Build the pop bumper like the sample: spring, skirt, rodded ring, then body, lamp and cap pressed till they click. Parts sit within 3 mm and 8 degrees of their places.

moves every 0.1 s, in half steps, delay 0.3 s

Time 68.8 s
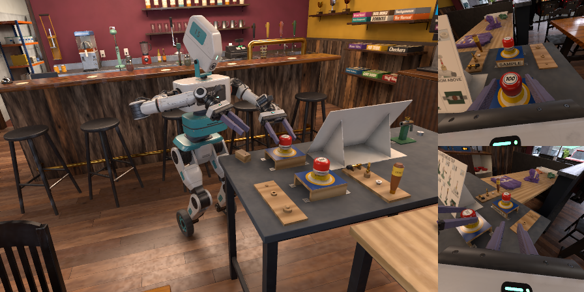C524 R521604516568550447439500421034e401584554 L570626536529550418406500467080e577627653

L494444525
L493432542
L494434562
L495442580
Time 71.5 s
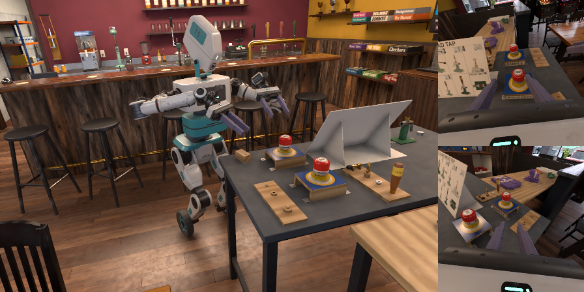C524 R521604516568550447439500421034e401584554 L568603564528550419406500467080e586619662

done
